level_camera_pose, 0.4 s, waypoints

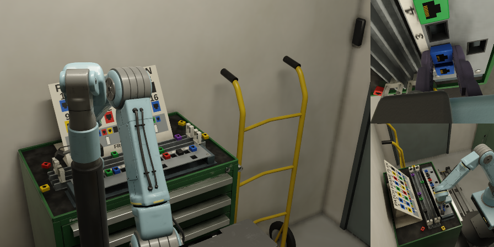R -296 830 1250, 0 100 0, 50 0 -87, 25. Base. Camera 886, 1 46 89, 100 -1 0
R426708563500600500550500413025 B500500500

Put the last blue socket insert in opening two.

R426707563501600500550500413000
